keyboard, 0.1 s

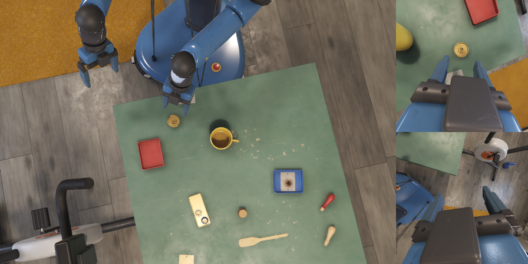R -320 1218 321, -8 88 -47, -74 -37 -56, 94. L -87 1315 232, -16 90 -42, -93 1 37, 60. Base. Camera 1386, -1 99 11, 100 1 0

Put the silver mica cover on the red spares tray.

L> d4 f4 w1 q2 x19
